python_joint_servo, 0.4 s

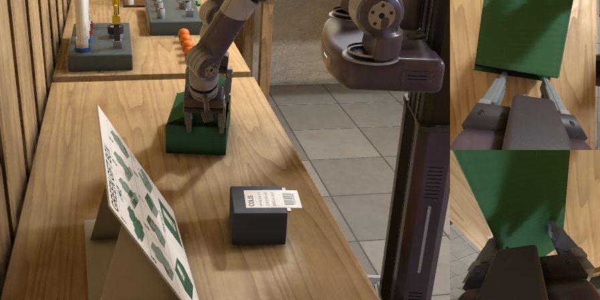R joints -22 45 16 96 -4 20 -64, 450 -34 910, 7 0 -100, 100 0 7, 94. L joints 6 23 75 50 41 42 -129, 443 128 886, 0 -44 -90, -100 1 0, 71. Torso joints 786. Base. Camera 321 1755 1568, 4 -91 -42, -100 -5 2
right.servo_j([-0.392, 0.791, 0.277, 1.668, -0.072, 0.347, -1.116])
right.gripper.move(0.094)
left.servo_j([0.100, 0.405, 1.308, 0.877, 0.713, 0.738, -2.260])
left.gripper.move(0.071)
torso.move(0.786)
base.move(0.000, 0.000, 0.000)

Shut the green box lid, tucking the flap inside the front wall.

right.servo_j([-0.408, 0.745, 0.322, 1.731, -0.176, 0.247, -0.999])
left.servo_j([0.089, 0.425, 1.309, 0.874, 0.698, 0.716, -2.246])
left.gripper.move(0.072)
torso.move(0.785)
